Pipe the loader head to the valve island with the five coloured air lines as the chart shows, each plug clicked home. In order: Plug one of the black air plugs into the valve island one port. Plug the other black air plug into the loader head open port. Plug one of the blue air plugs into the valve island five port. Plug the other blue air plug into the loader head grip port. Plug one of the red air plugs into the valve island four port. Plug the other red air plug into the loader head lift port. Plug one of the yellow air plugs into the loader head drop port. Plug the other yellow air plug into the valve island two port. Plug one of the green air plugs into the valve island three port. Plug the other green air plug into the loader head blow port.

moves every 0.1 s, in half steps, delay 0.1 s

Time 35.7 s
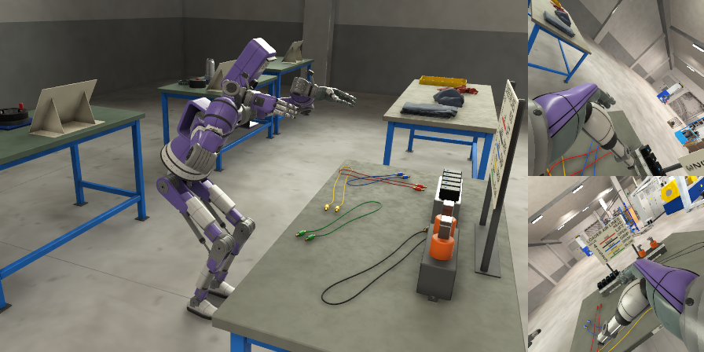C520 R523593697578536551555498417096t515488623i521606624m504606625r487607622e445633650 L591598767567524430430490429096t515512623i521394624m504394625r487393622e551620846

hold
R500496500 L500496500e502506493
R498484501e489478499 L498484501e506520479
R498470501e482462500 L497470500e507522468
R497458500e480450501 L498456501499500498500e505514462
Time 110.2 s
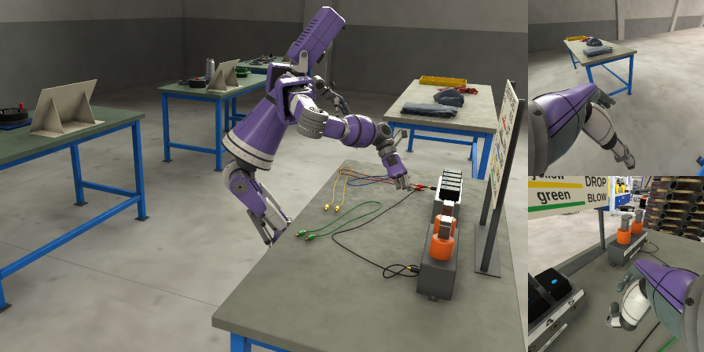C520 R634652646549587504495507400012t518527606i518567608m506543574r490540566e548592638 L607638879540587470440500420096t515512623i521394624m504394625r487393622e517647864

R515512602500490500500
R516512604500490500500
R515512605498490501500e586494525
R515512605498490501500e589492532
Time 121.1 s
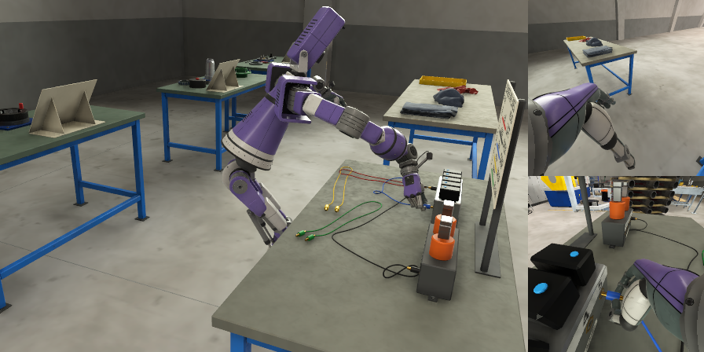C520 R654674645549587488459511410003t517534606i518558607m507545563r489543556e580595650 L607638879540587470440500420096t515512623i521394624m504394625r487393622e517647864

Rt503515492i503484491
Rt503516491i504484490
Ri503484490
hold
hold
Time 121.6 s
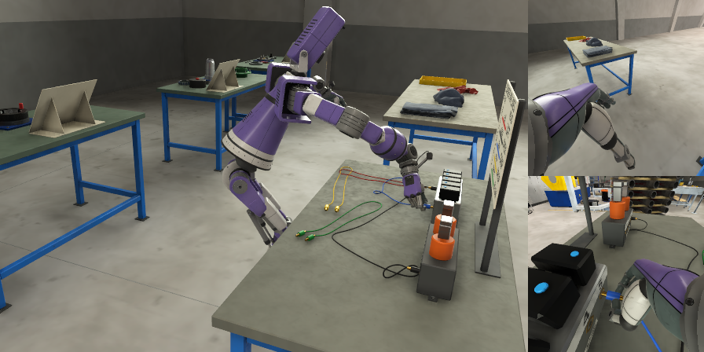C520 R654674645549587488459511410003t518534606i518558607m507545563r489543556e580595650 L607638879540587470440500420096t515512623i521394624m504394625r487393622e517647864

R507500496500504500500
R512498495500506500500
R515498496500506500500
R515500496501508502500
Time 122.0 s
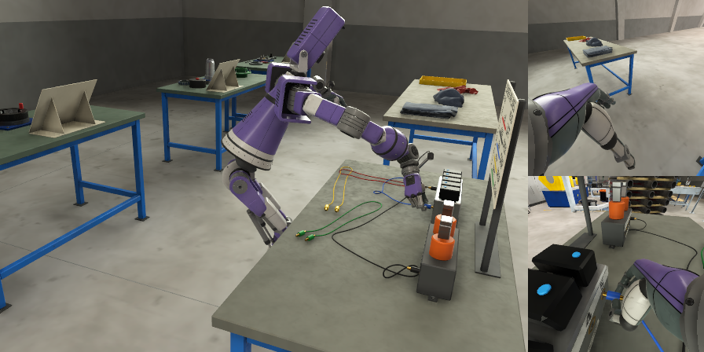C520 R655673645548587487456511411003t517534606i519558607m507545563r489543556e582596652 L607638879540587470440500420096t515512623i521394624m504394625r487393622e517647864

R516498494500508500500
R518498493500506500500
R518500493500504500500
R518500493
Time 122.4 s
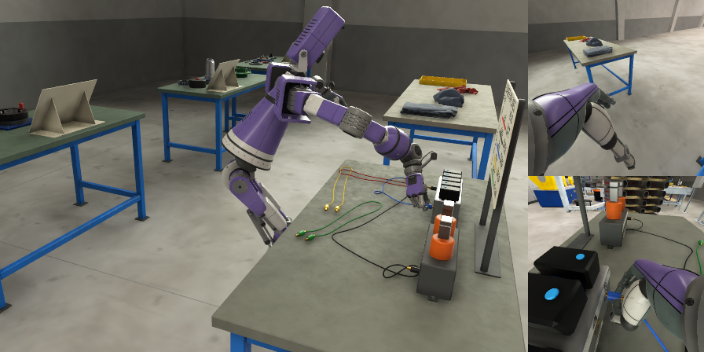C520 R656673644547587485452511413002t516534606i519558607m507545563r489543556e584596653 L607638879540587470440500420096t515512623i521394624m504394625r487393622e517647864

hold
hold
R507500496500498500500
R502500499500496500500
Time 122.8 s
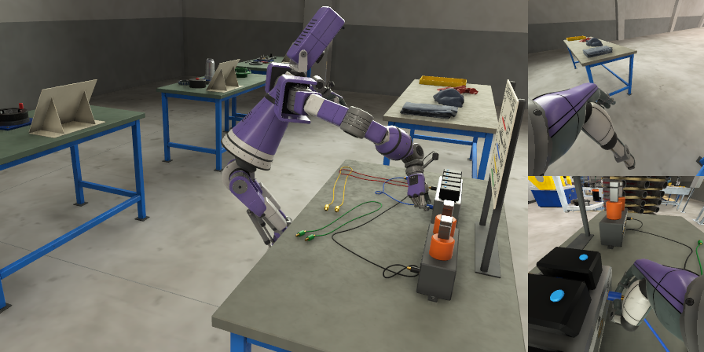C520 R657673644547587484452510413002t515534605i519558607m507545563r489543556e584596653 L607638879540587470440500420096t515512623i521394624m504394625r487393622e517647864

R498500501500494500500
R497500503500494500500
R497500503
R497500503500498500500t504514493i503485492
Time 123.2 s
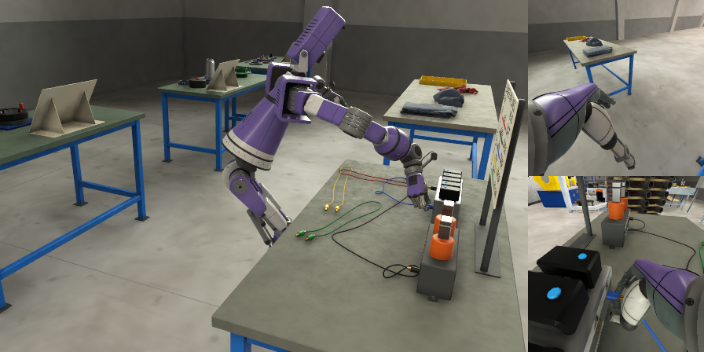C520 R656673644548587486455510411003t517534606i519558607m507545563r489543556e583596652 L607638878540587470440500420096t515512623i521394624m504394625r487393622e517647864

Rt504515492i503485491
Rt503516491i503484490
R497500500
Ri503484490
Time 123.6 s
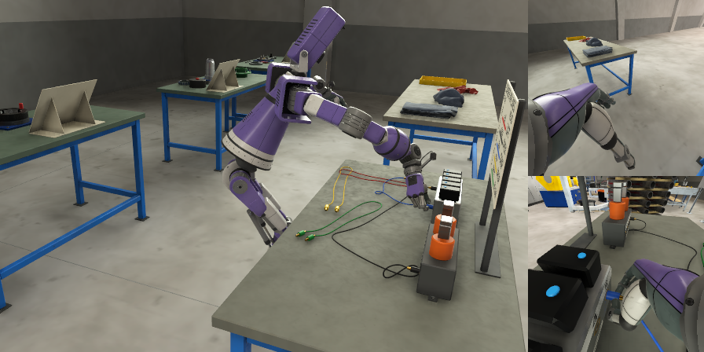C520 R656674644548587486456510411003t518534606i519558607m507545563r489543556e582596652 L607638879540587470440500420096t515512623i521394624m504394625r487393622e517647864

Rt502512494i501487493
Rt502513493i502487492
Rt501512494
Rt501513493i499486490
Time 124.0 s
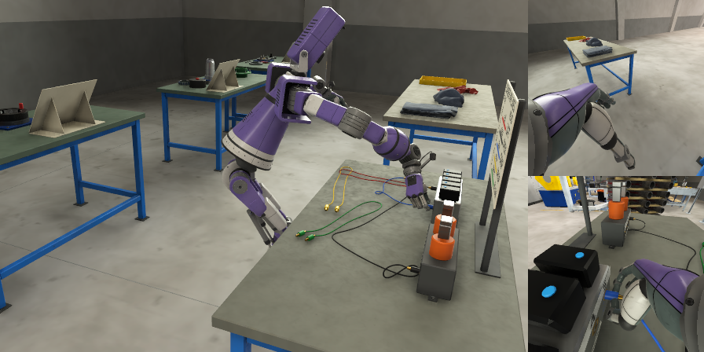C520 R656673644548587486456511411003t519533606i519558608m507545563r489543556e582596652 L607638879540587470440500420096t515512623i521394624m504394625r487393622e517647864

Rt502515492i503485491
Rt503517491i504484490
Rt502511495i502489494
Rt500503499i500497499
R497494500t500499500i500501500
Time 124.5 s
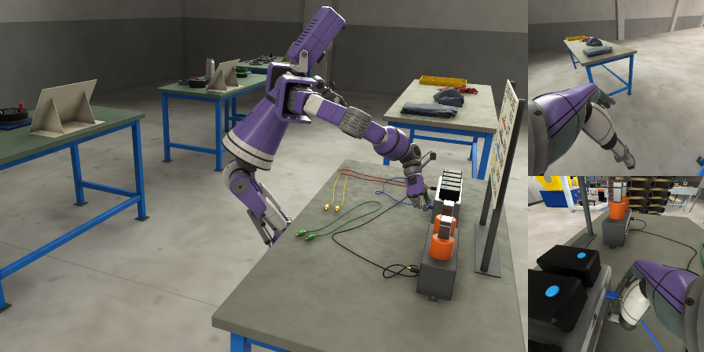C520 R656673644548587486456510411003t519533606i519558608m507545563r489543556e582596652 L607638879540587470440500420096t515512623i521394624m504394625r487393622e517647864

R496486501t500498500
R493476504t500498500i500501499
R489462512t500497500i500502499
R483456527500494500500i499505500m500499502r500499502
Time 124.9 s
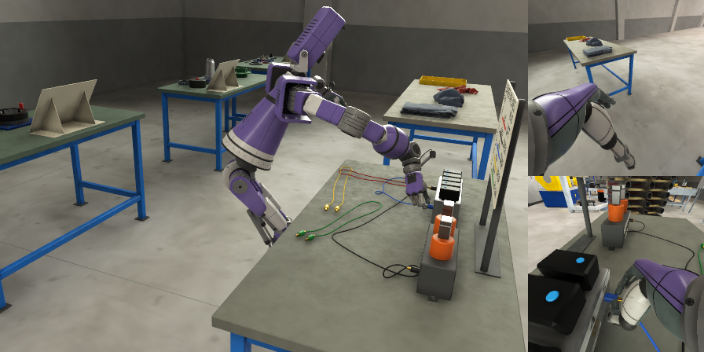C520 R654670645548587486456510411006t519531607i518560608m507545563r489543556e580594650 L607638878540587470440500420096t515512623i521394624m504394625r487393622e517647864

R477460550498488501500t499499499m500499506r500499505
R472468573498482501500r501499505
R478476589498480501500t499500500m500500506r501499506e504490502
R484480597497480500500m500500505r500499505e520490512
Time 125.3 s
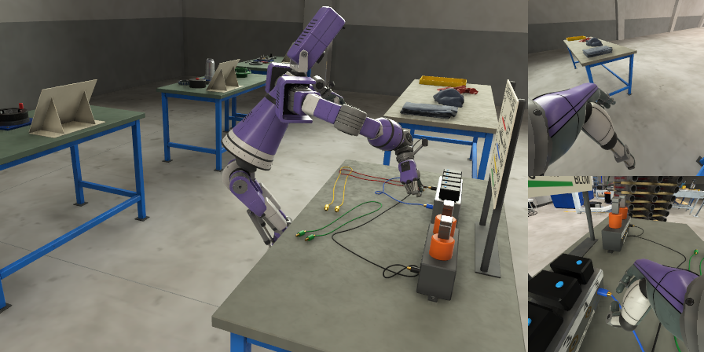C520 R649661657549587490465509407010t518529606i518564608m507544568r490542561e577592648 L607638879540587470440500420096t515512623i521394624m504394625r487393622e517647864

R494486602496478501500m500500505r500499504e536490522
R498492601497478503500e546494530
R502498602498480501500e548504536
R505500603498480501500e552502540
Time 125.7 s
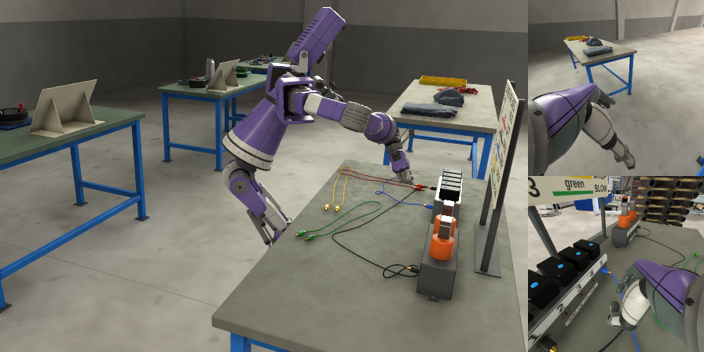C520 R647659680549587496480507402010t518529606i517565608m507544574r490540566e586591655 L607638878540587470440500420096t515512623i521394624m504394625r487393622e517647864

R508506600498478501500
R511508598497478500500
R514508601497478500500
R515514602497478500500
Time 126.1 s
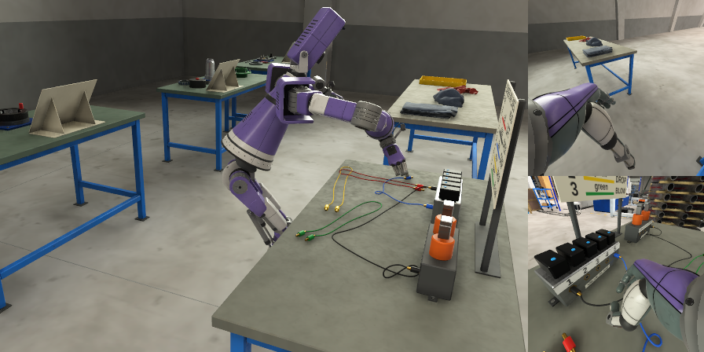C520 R649660702549587502496505400010t518529606i517565608m507544574r490540566e598593666 L607638878540587470440500420096t515512623i521394624m504394625r487393622e517647865

R517518598497478500500
R518522600497478500500
R520526595499478498500
R520528590499478498500e533512571
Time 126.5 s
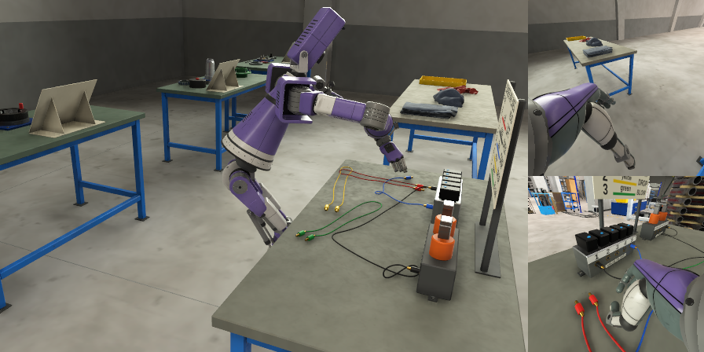C520 R652664723549587508512502401010t518529606i517565608m507544574r490540566e608596682 L607638879540587470440500420096t515512623i521394624m504394625r487393622e517647865

R520530577497480500500
R517530564498482501500
R515532550500484500500
R515530537500488497500
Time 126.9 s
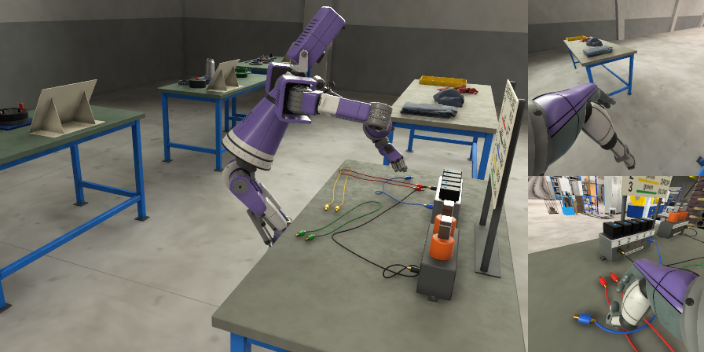C520 R656671740547587513526501403010t518529606i517565608m507544574r490540566e612600694 L607638879540587470440500420096t515512623i521394624m504394625r487393622e517647864

R512528524499492498500
R508522516500494500500
hold
R500502500500498500500
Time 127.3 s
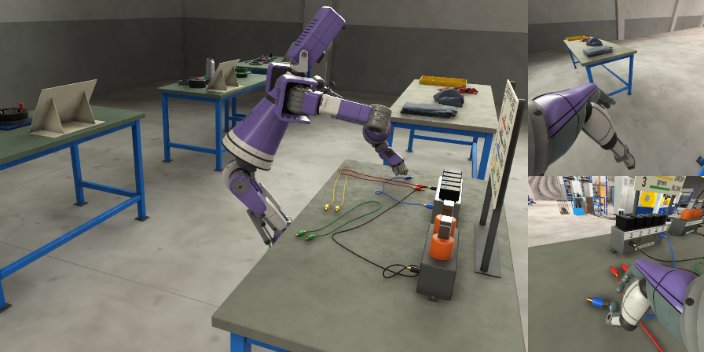C520 R658676745547587516532500405010t518529606i517565608m507544574r490540566e612602698 L607638879540587470440500420096t515512623i521394624m504394625r487393622e517647864

hold
hold
hold
R513506503t500498500i500502500
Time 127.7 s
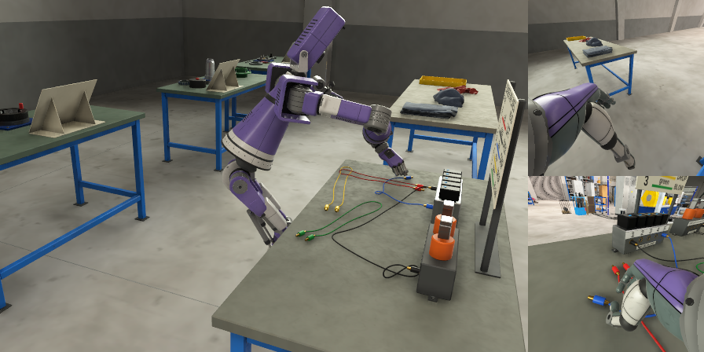C520 R658676745547587516532500405010t518529606i517565608m507544574r490540566e612602697 L607638879540587470440500420096t515512623i521394624m504394625r487393622e517647864

R524514506500498500500
R528518508i500501500
R525520508
R519520507
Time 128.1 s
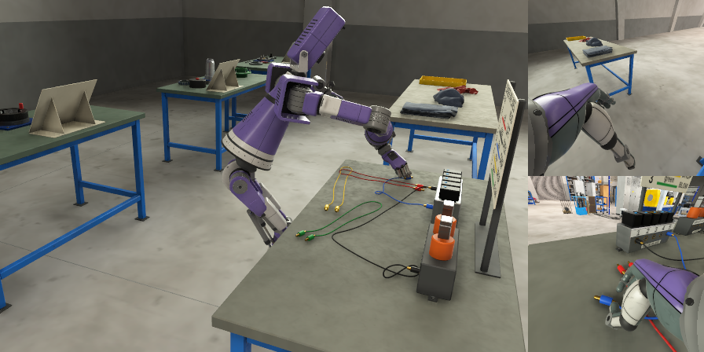C520 R663680746546587516533500406013t518527606i517566608m507544574r490540566e613604701 L607638879540587470440500420096t515512623i521394624m504394625r487393622e517647864

R514522504
R507520502
R503516500
hold
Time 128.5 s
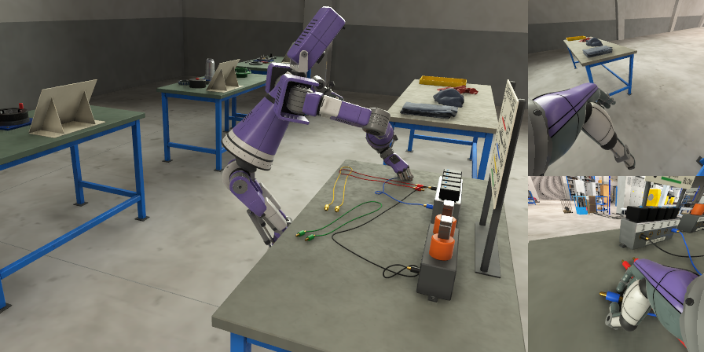C520 R665684747546587516533500406013t518527606i517566608m507544574r490540566e613607703 L607638879540587470440500420096t515512623i521394624m504394625r487393622e517647864

hold
R500502500
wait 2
Rt500505500i501495500
hold
Ri500495500
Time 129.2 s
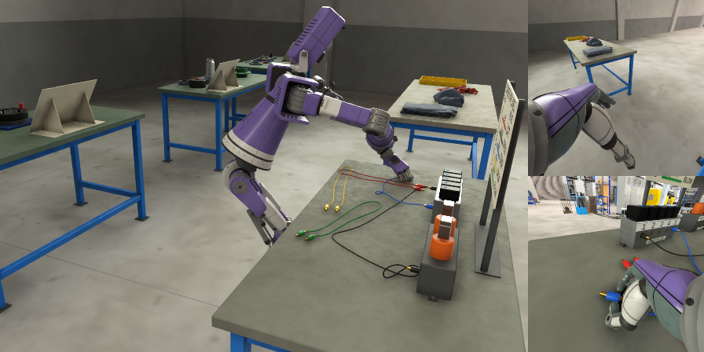C520 R665684747546587516533500406009t518530606i518564608m507544574r490540566e613607703 L607638879540587470440500420096t515512623i521394624m504394625r487393622e517647864

Ri500495500
Rt499502500i500495500
Rt500500499i501498499
Rt501507496i502493495m500500497r500500498
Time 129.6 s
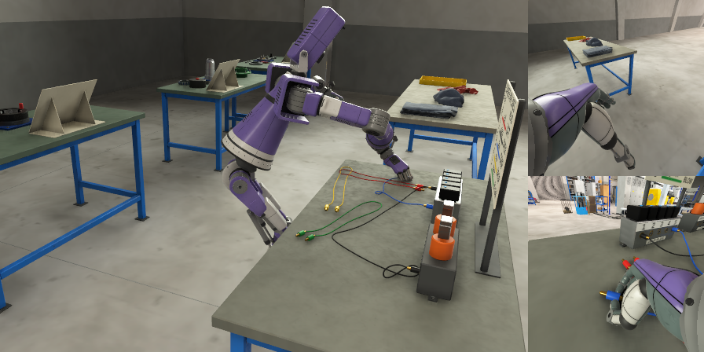C520 R665684747547587516533500406005t518532607i518559608m507544574r490540566e613607703 L607638879540587470440500420096t515512623i521394624m504394625r487393622e517647864

Rt501515492i503485491r500500497
R501496502t501513494i502487493m500500497r500500497
R500486500t500507497i501492497m500500497r500500497
R500476500i501493497m500500497r500500497
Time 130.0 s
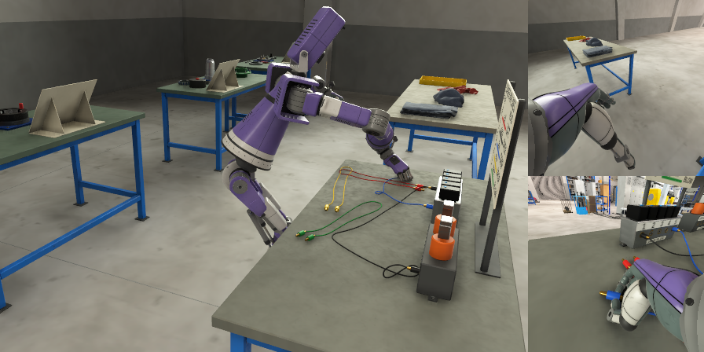C520 R665684747546587516533500406003t518533605i519558607m507544571r490540562e613606703 L607638879540587470440500420096t515512623i521394624m504394625r487393622e517647864

R499468498m500500497r500500497
R496460498i501492496m500500497r500501497
R490452498
R486450496m500500497r500501498
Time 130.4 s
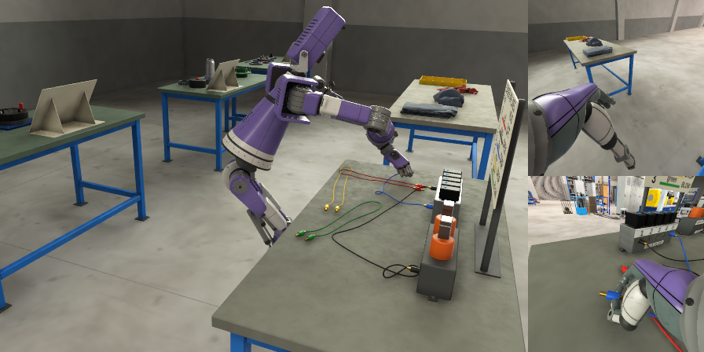C520 R665676747547587517533500406003t518534606i518559608m507544567r490541558e613602700 L607638879540587470440500420096t515512623i521394624m504394625r487393622e517647864

R485454494
R486460496t501506497m500500497r500501498
R489466496m500501498
R492478496r500501499
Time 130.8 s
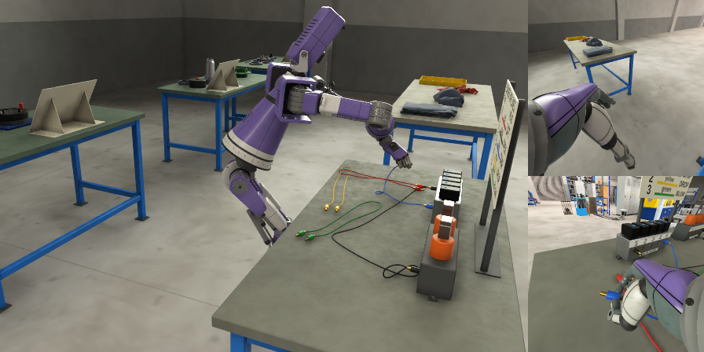C520 R661666746547587517533500406003t518534606i518559608m507544563r490542556e613597696 L607638879540587470440500420096t515512623i521394624m504394625r487393622e517647864

R496490498t500506497
hold
hold
R494500474500502500500
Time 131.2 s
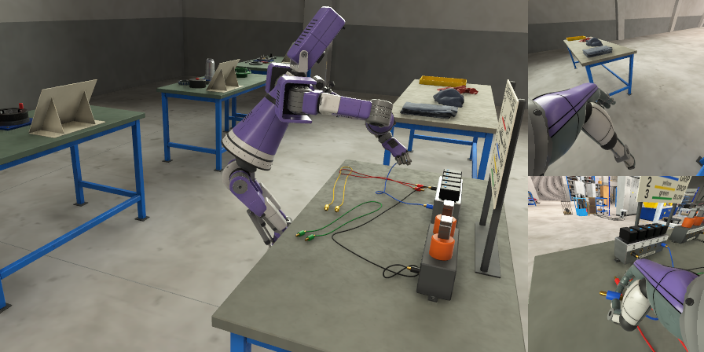C520 R661664745546587516533500406003t518534606i518559608m507545563r490543556e613596695 L607638879540587470440500420096t515512623i521394624m504394625r487393622e517647864

R487502443501506502500
R479502421503508500500
R475502411501510502500
R471500407501510502500e463486424
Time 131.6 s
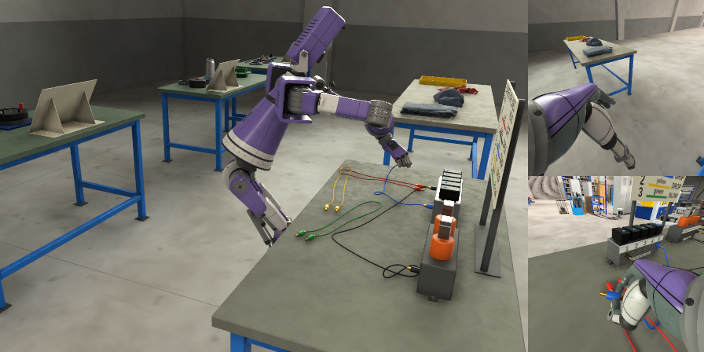C520 R657664732547587515529501404003t518534606i518559608m507545563r490543556e608595682 L607638878540587470440500420096t515512623i521394624m504394625r487393622e517647864

R469498401500512500500e457484424
R468496399500512500500
R469498401501512502500
R468496399501512502500
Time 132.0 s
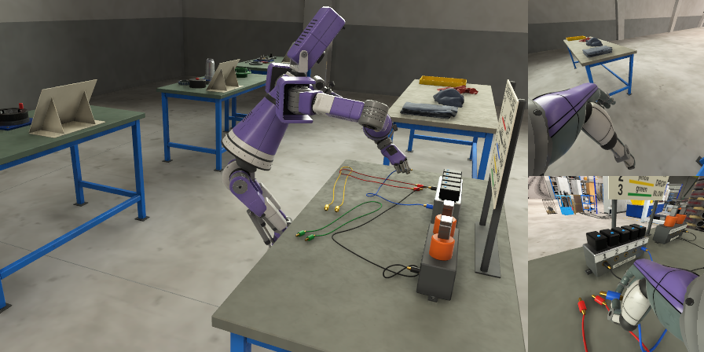C520 R651664711548587512521502402003t518534606i518559608m507545563r490543556e597592665 L607638879540587470440500420096t515512623i521394624m504394625r487393622e517647864

R465496399501512502500
R465496402501512502500
R466498400501512502500
R466498403500512500500
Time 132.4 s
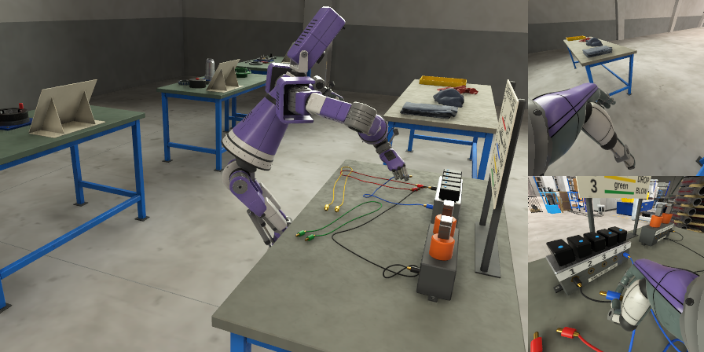C520 R644663689548587509512504401003t518534606i518559608m507545563r490543556e581592651 L607638879540587470440500420096t515512623i521394624m504394625r487393622e517647864

R466498400502514499500
R466496403502514499500
R465498402501514502500
R466500400501512502500
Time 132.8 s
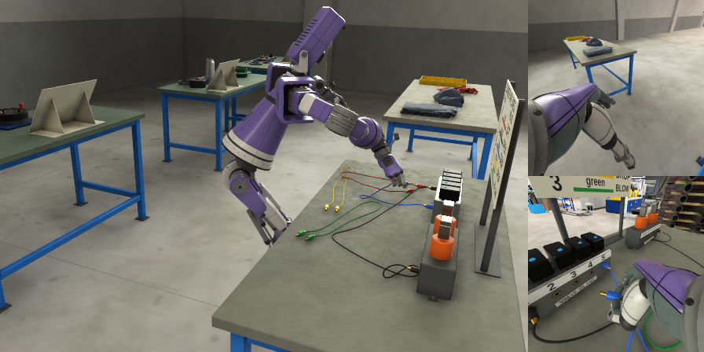C520 R637663668549587505502505400003t518534606i518559608m507545563r490543556e562593641 L607638879540587470440500420096t515512623i521394624m504394625r487393622e517647864

R466500400502512499500
R468500402502514499500
R466502400500514500500e427506493
R469504404500514500500e436512496
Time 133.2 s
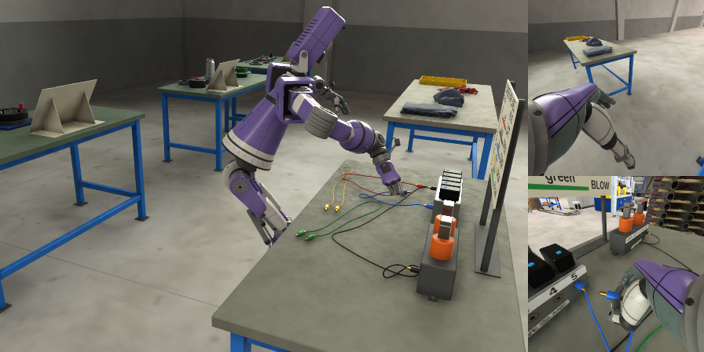C520 R630663646549587502493506400003t518534606i518559608m507545563r490543556e545593638 L607638879540587470440500420096t515512623i521394624m504394625r487393622e517647864

R469506401503514500500
R472508401503514500500
R473508400502514499500
R473510400502516499500t500507497i502491495
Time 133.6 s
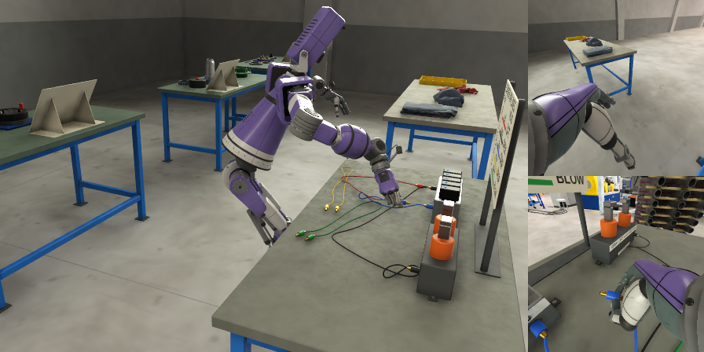C520 R624664623549587498482508402003t518534606i518559608m507545563r490543556e536594637 L607638879540587470440500420096t515512623i521394624m504394625r487393622e517647864

R478514401500516500500
R483516402500516500500t500509496i502489494e508504501
R489518402502514499500t501510495i502487493e516506500
R498518416502512499500t501512494i502486492e528502500
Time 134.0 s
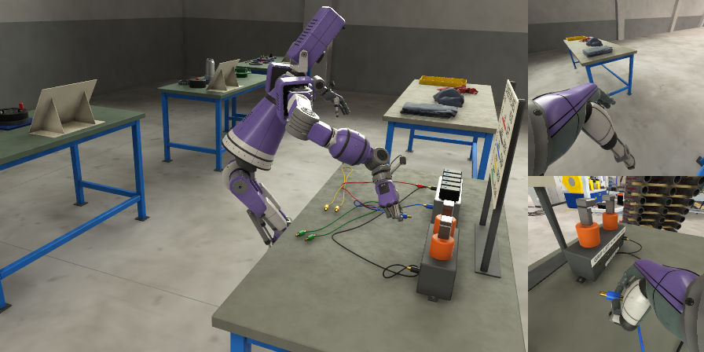C520 R620667602548587494471509405003t517534606i518559608m507545563r490543556e536595638 L607638879540587470440500420096t515512623i521394624m504394625r487393622e517647864

R504520424500512500500t501514492i503485490
R511520439500512500500t502516491i502484489
R516518453500510500500i500484490
R517514467500506500500
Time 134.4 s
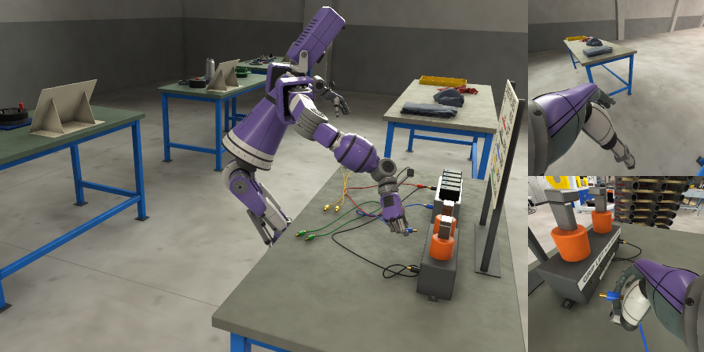C520 R622672586548587491463510408003t516534606i519558607m507545563r490543556e547594638 L607638879540587470440500420096t515512623i521394624m504394625r487393622e517647864

R515512477500504500500
R511506488
Rt502512493i502488493
Rt502507496i502492496m500500499r500501499
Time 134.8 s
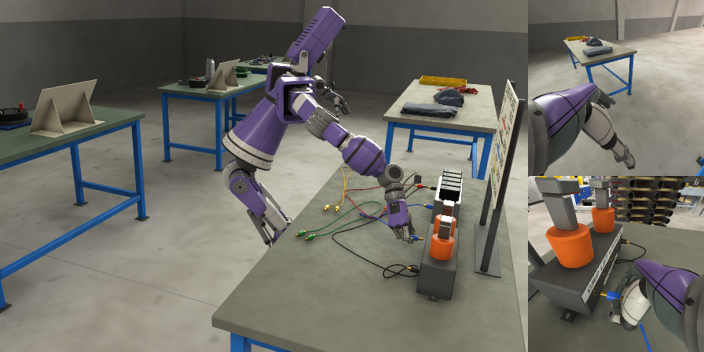C520 R625674582548587490461511409003t517534606i518558607m507545563r490543556e552594639 L607638879540587470440500420096t515512623i521394624m504394625r487393622e517647864

Rt502506497
hold
Ri501492496r500500501
hold
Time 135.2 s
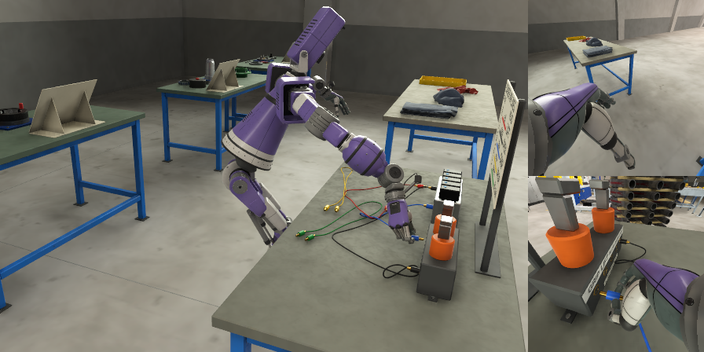C520 R625674582548587489461511409003t518533606i519558608m507545562r490544555e552594639 L607638879540587470440500420096t515512623i521394624m504394625r487393622e517647864

hold
hold
R499498498501502502500
R499498496501504502500
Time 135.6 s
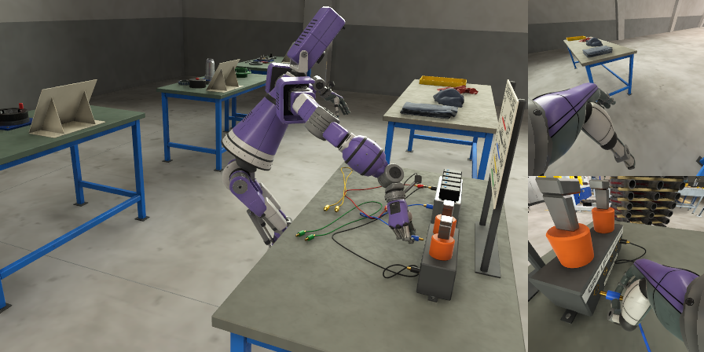C520 R625674582548587489461511409003t518533606i519559608m507545562r490544556e552594639 L607638879540587470440500420096t515512623i521394624m504394625r487393622e517647864

R503498495
R506500495
R507500496
R507500496
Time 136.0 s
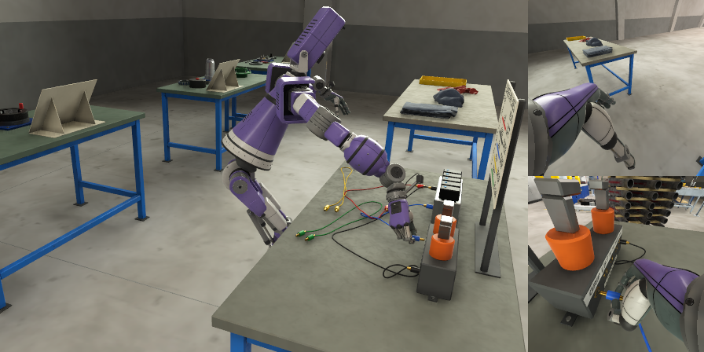C520 R625673581547587489459511409003t518533606i519559608m507545562r490544556e554594639 L607638879540587470440500420096t515512623i521394624m504394625r487393622e517647864

R507500496
R507500496
R506500498
R506500498
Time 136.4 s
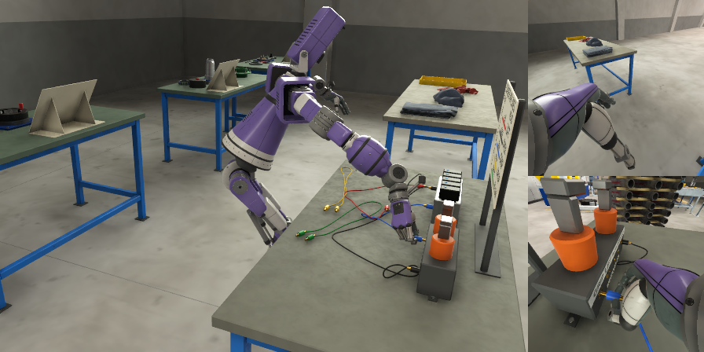C520 R627674580547588489459511409003t518533606i519558608m507545562r490544556e556594640 L607638879540587470440500420096t515512623i521394624m504394625r487393622e517647864

hold
Rt501508495i501490495m500500501
Rt501510494i502489494
Rt502512494i503487493
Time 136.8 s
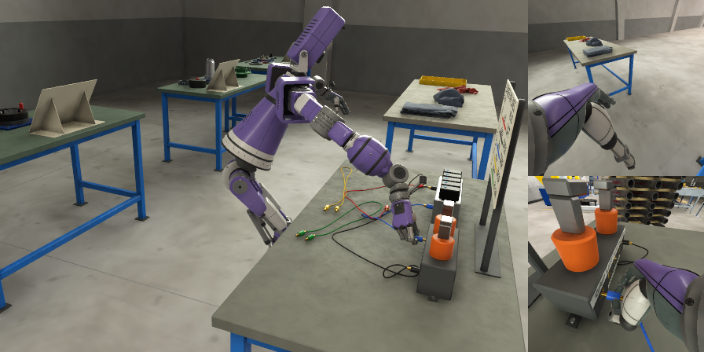C520 R627673580547587489459511409003t517534606i518558608m507545562r490544556e557594640 L607638879540587470440500420096t515512623i521394624m504394625r487393622e517647864

Rt502513493i503486492
Rt502515492i501484490
Rt502516491
Ri503484490
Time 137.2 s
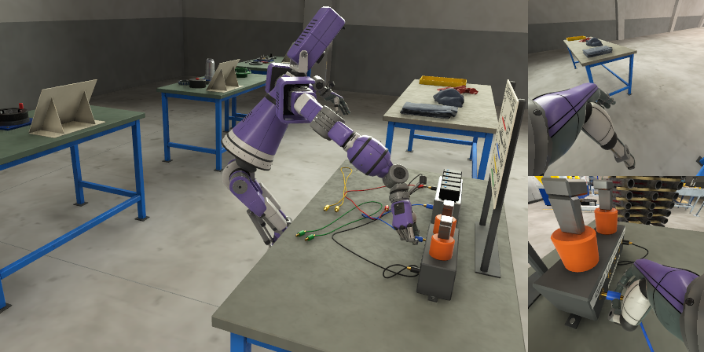C520 R627674580547587489459511409003t517534606i519558608m507545563r490544556e557594640 L607638879540587470440500420096t515512623i521394624m504394625r487393622e517647864

R503500500
R507500499500502500500
R513500500500506500500
R516500500500506500500
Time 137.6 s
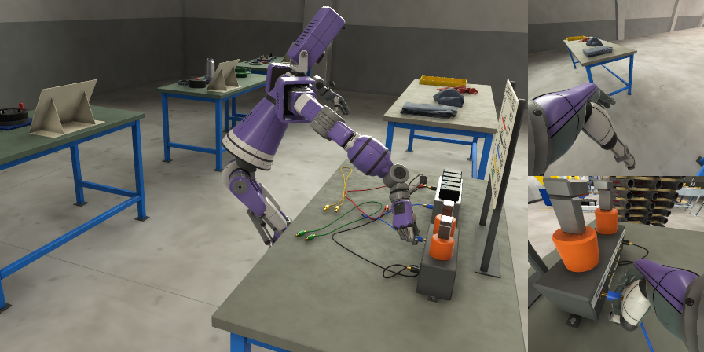C520 R628673580547587488458511410002t516534606i518558607m507545563r490544556e558594640 L607638879540587470440500420096t515512623i521394624m504394625r487393622e517647864

R516500497501506502500
R516500497500508503500
R517500496500508500500
R520500496500504500500
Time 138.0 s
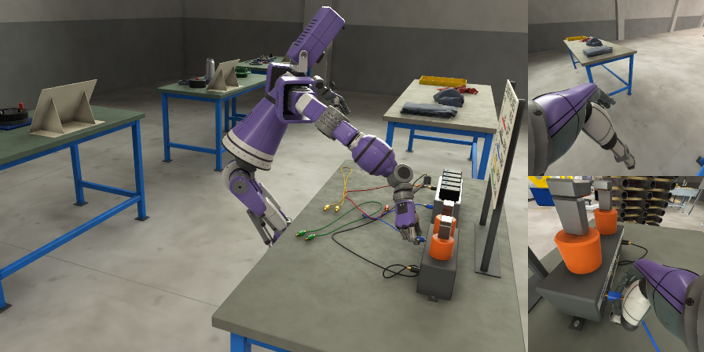C520 R629673579545588485453510413002t515534605i518558607m507545563r490544556e563594642 L607638879540587470440500420096t515512623i521394624m504394625r487393622e517647864

R519500497
R514502498
hold
R507502502500496500500
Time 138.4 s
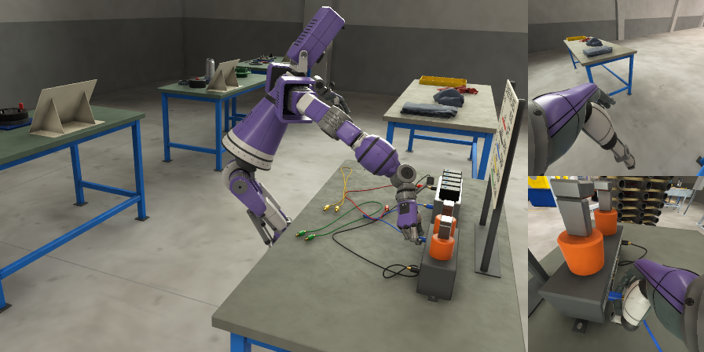C520 R630673579545588485451510413002t514534605i518558607m507545563r490544556e564594642 L607638879540587470440500420096t515512623i521394624m504394625r487393622e517647864

R501502504500494500500
R498502504502494499500t505515491i503484491
R497500505502494499500
R497500505500494500500
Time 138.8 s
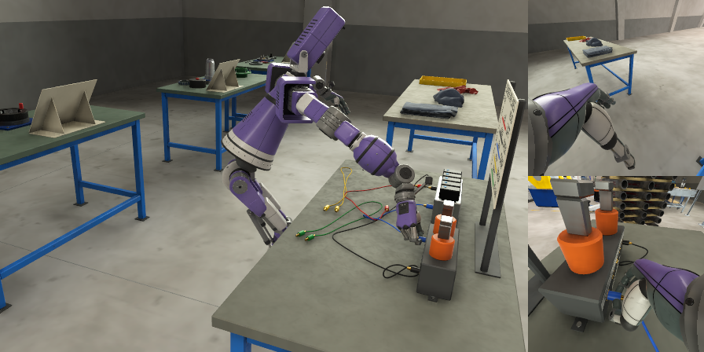C520 R630674579546588486454511412002t517534606i519558607m507545563r490544556e561594641 L607638878540587470440500420096t515512623i521394624m504394625r487393622e517647864

R497500503t503514492i502485492
Rt502515491i502484490
hold
hold
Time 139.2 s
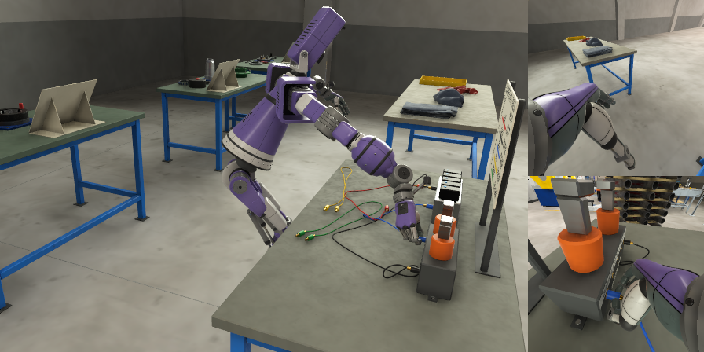C520 R630674580547588487456510411002t518534606i520558608m507545563r490544556e560594641 L607638878540587470440500420096t515512623i521394624m504394625r487393622e517647864

Rt501508496i501491496
R497496503t499500500i500499500
R497488503t500499500i500501500
R496478501t500498500i500501499
R491464502t500497501i500501499
